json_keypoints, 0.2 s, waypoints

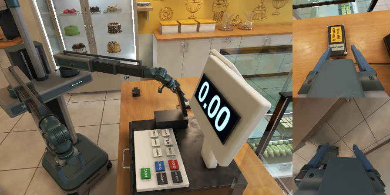R 737 -252 936, 0 0 -100, 0 -100 0, 80. L 858 502 999, 48 47 -73, 70 -71 1, 66. Camera 1305 -400 1654, -54 63 -55, 77 64 -3
{"right": {"points": [737.3, -251.7, 1056.3, 737.0, -201.5, 936.4, 737.1, -301.5, 936.2]}, "left": {"points": [800.1, 444.8, 1087.5, 888.7, 471.1, 999.6, 827.9, 532.4, 999.1]}}

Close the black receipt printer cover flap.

{"right": {"points": [737.4, -251.8, 1056.2, 737.2, -201.5, 936.3, 737.2, -301.5, 936.1]}, "left": {"points": [781.9, 394.6, 1103.0, 879.9, 430.3, 1029.6, 819.2, 491.8, 1029.2]}}
